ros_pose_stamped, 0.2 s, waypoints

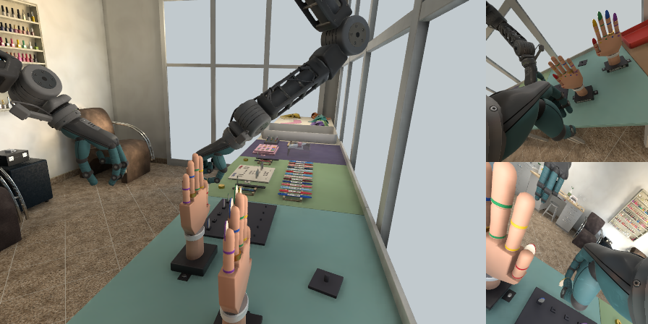R 115 -131 144, 6 4 -100, 82 56 8, 0, tips 17 38 105, 19 51 107, 6 44 63, -10 42 56. L 150 122 204, -1 -2 -100, 49 87 -2, 24, tips 15 -27 124, 24 -67 125, 6 -67 125, -10 -40 66. Camera -503 283 425, 72 -63 -28, -66 -75 2
right_pose: {position: {x: 0.1153, y: -0.1312, z: 0.1439}, orientation: {x: 0.465, y: 0.884, z: 0.035, w: 0.018}}
right_gripper: {position: 0.0000}
right_thumb: {thumb_x: 0.0174, thumb_y: 0.0383, thumb_z: 0.1055}
right_index: {index_x: 0.0192, index_y: 0.0515, index_z: 0.1074}
right_middle: {middle_x: 0.0064, middle_y: 0.0443, middle_z: 0.0627}
right_ring: {ring_x: -0.0098, ring_y: 0.0424, ring_z: 0.0556}
left_pose: {position: {x: 0.1501, y: 0.1216, z: 0.2036}, orientation: {x: -0.251, y: -0.968, z: 0.011, w: 0.000}}
left_gripper: {position: 0.0244}
left_thumb: {thumb_x: 0.0145, thumb_y: -0.0273, thumb_z: 0.1245}
left_index: {index_x: 0.0243, index_y: -0.0668, index_z: 0.1253}
left_middle: {middle_x: 0.0061, middle_y: -0.0667, middle_z: 0.1250}
left_ring: {ring_x: -0.0099, ring_y: -0.0405, ring_z: 0.0661}

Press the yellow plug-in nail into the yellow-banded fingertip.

right_pose: {position: {x: 0.0977, y: -0.1007, z: 0.1979}, orientation: {x: 0.461, y: 0.886, z: 0.035, w: 0.018}}
right_thumb: {thumb_x: 0.0183, thumb_y: 0.0435, thumb_z: 0.1031}
right_index: {index_x: 0.0202, index_y: 0.0455, index_z: 0.1034}
right_middle: {middle_x: 0.0064, middle_y: 0.0443, middle_z: 0.0626}
left_pose: {position: {x: 0.1503, y: 0.1220, z: 0.2036}, orientation: {x: -0.251, y: -0.968, z: 0.010, w: 0.000}}
left_gripper: {position: 0.0245}
left_thumb: {thumb_x: 0.0147, thumb_y: -0.0277, thumb_z: 0.1244}
left_index: {index_x: 0.0249, index_y: -0.0671, index_z: 0.1254}
left_middle: {middle_x: 0.0056, middle_y: -0.0674, middle_z: 0.1251}
left_ring: {ring_x: -0.0099, ring_y: -0.0405, ring_z: 0.0662}
